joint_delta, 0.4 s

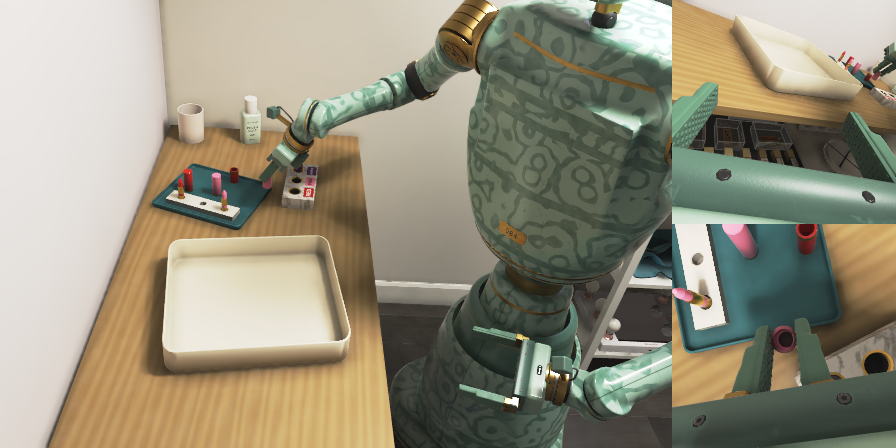R joints -29 39 26 112 40 -80 -95, 289 -586 84, 27 -46 -85, -86 -51 0, 21. L joints -13 26 -18 100 137 -46 88, 349 104 100, 51 -86 -7, -84 -51 19, 110. Torso joints 296. Camera 1052 468 904, -56 -58 -59, -76 64 9

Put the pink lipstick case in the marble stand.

R335407579610454554499498
